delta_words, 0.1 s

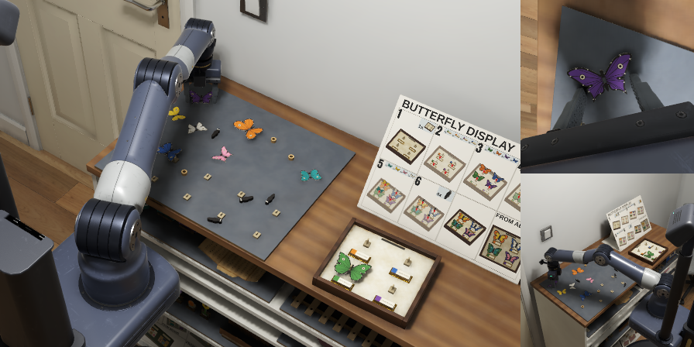R -122 1421 1655, 0 100 0, 100 0 0, 64. Base. Camera 1443, 2 72 69, 100 -3 0

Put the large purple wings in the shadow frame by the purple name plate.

R right 1 near 1 tipaway 0 close 3
